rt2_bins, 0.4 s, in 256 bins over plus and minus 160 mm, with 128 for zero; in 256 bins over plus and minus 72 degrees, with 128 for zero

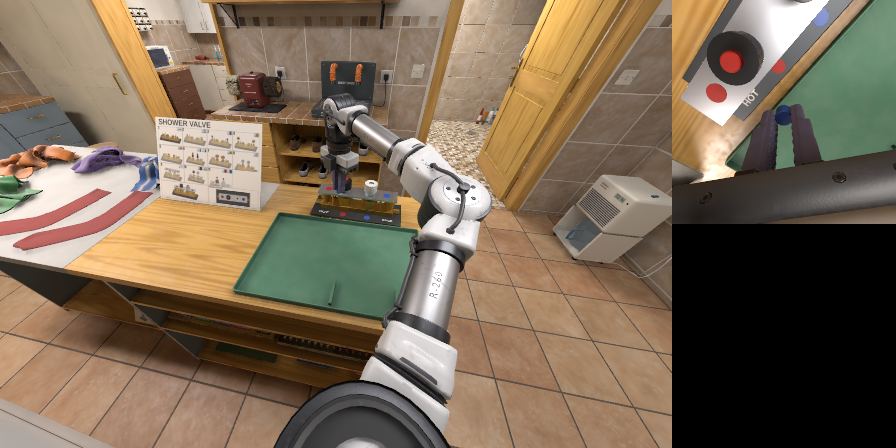R 832 163 999, 1 0 -100, -54 -84 -1, 15. Base. Camera 251 21 1381, 72 19 -67, 25 -97 0

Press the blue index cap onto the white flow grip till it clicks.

0 168 72 149 128 128 128 255 128 128 128
